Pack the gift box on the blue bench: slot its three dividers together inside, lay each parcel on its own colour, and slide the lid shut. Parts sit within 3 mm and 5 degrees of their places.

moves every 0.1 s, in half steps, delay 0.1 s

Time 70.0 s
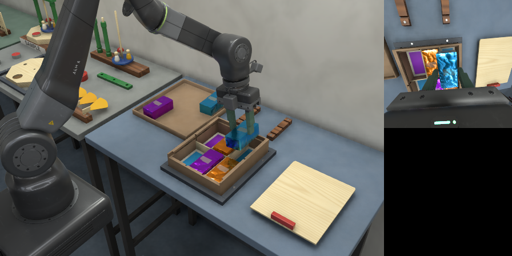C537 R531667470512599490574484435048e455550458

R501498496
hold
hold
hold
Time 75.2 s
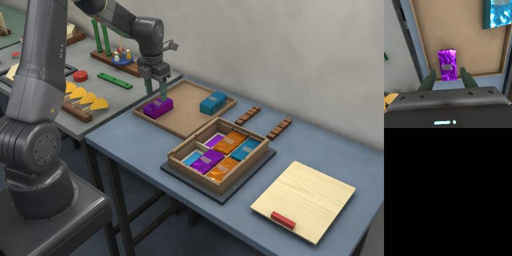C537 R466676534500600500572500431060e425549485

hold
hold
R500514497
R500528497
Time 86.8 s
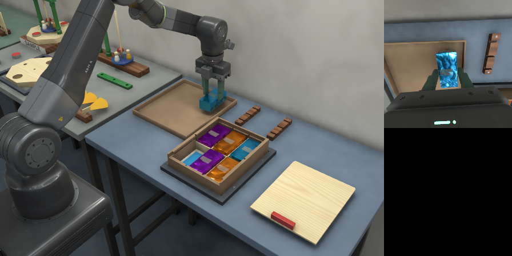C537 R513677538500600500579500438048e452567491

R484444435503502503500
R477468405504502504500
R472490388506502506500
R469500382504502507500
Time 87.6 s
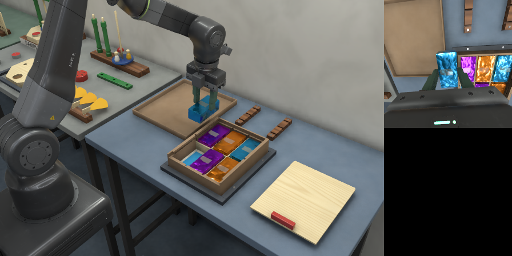C537 R503666497492599507576510436048e444545462

R469500385504504507500
R474500396503502506500
R477500413503502506500
R484500440
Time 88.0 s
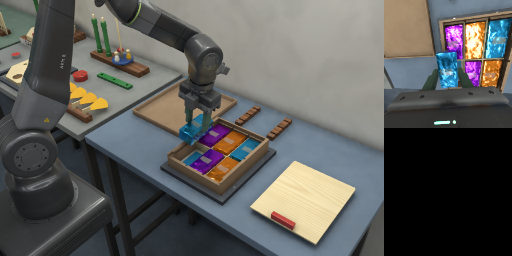C537 R497667474488599511574516435048e442541451

R489498463501500501500
R495498483
R497498494
hold
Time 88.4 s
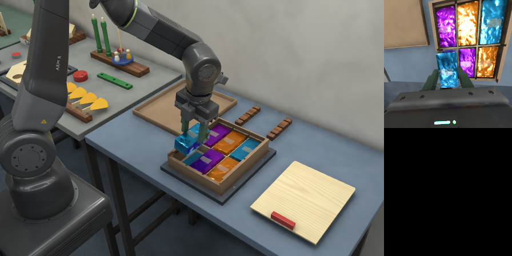C537 R495667467487598512574518435048e441540449

hold
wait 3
R497506500
R497516500
R497524500
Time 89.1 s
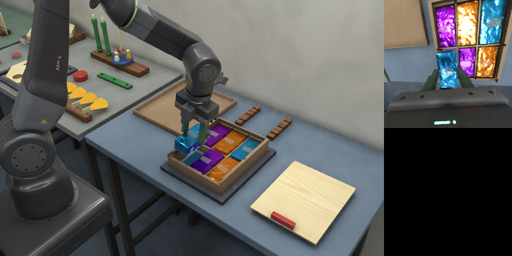C537 R495668467487598512574517435048e442541449

R499526499
R496524496
R494522494
R494526497
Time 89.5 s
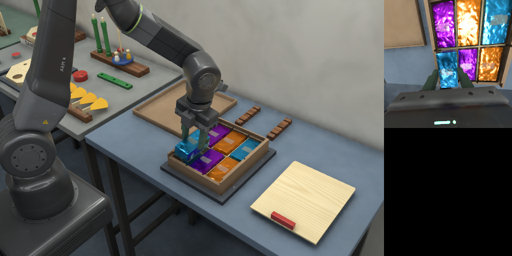C537 R495674467487598512574518435048e446543451

R494532500500500500512
R496524501
hold
hold
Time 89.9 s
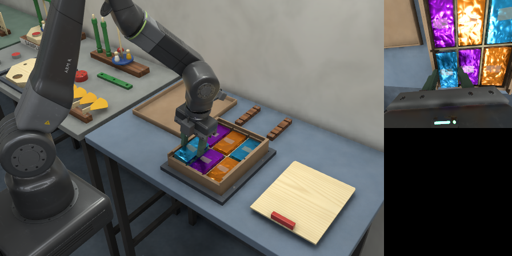C537 R494679467487598511574518435049e449545453

hold
hold
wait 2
R499484499
R503472494499504499497
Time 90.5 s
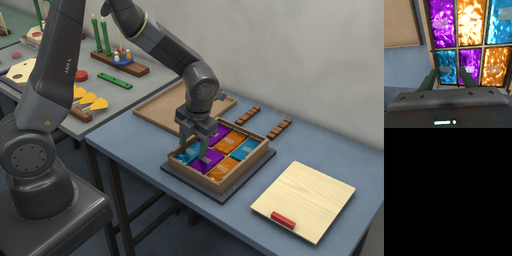C537 R494678467487598511574518435060e448545452

R519468476499518499500
R539472457496534499500
R560484433494550500500
R573496417492562500497
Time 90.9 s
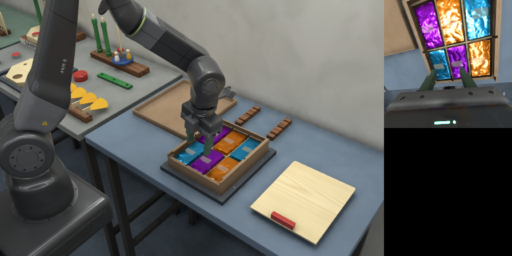C537 R502672458490599512557515419057e448543447

R580502408492568500500
R582502406490570498497
R582502406490570498500
R582500406490570498497
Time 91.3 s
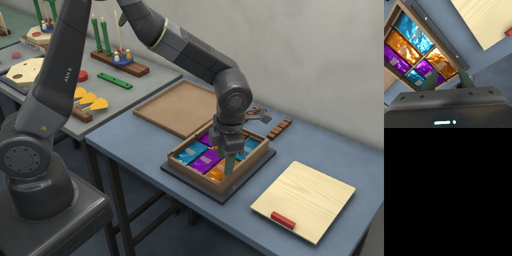C537 R520673438495599509510509401051e458548439

R580500405490570498500
R580502405490570498497
R578502410490568498500
R572502416493562498497
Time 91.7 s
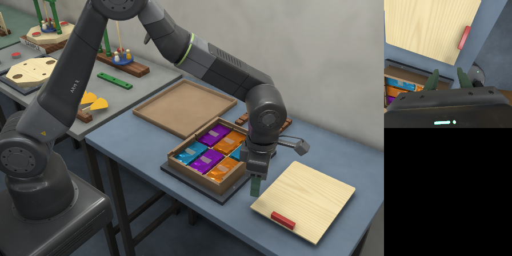C537 R538674418499600504459503409045e469555431

R556508431493550498500
R540516450494538500497
R524524473496522499500
R509526489499508499497
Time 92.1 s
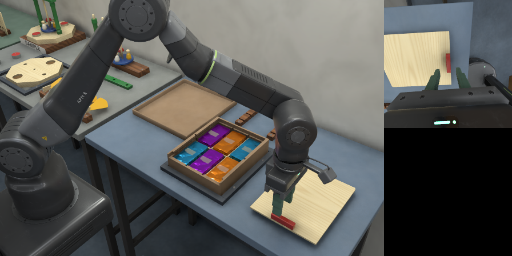C537 R547677406499600500434500425039e476562426

R499518499
R497504500499500499497
hold
R499498501500500500497
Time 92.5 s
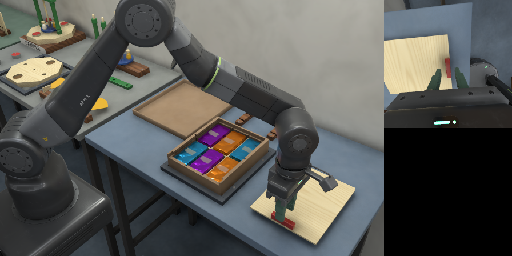C537 R548679406500600500434500425033e477563426

hold
hold
hold
R497512500
R497526500
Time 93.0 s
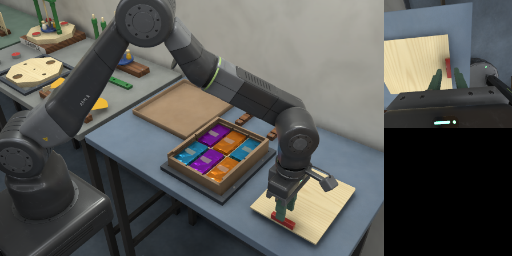C537 R548680406500600500434500425030e478564426

R497534500
R497532500
R497518500
hold
